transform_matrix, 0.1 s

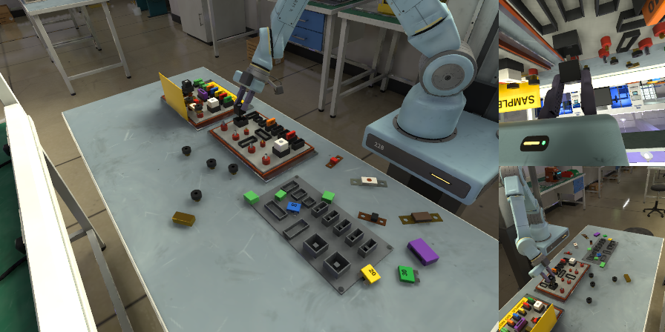R 443 -358 87, 58 3 -81, -1 100 2, 27. Base. Camera 871 320 533, -41 -64 -65, -81 58 -6
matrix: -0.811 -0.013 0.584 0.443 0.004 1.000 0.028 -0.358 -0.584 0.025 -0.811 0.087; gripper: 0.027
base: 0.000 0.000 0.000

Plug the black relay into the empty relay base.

matrix: -0.808 -0.018 0.589 0.443 -0.001 1.000 0.029 -0.358 -0.589 0.023 -0.808 0.086; gripper: 0.000
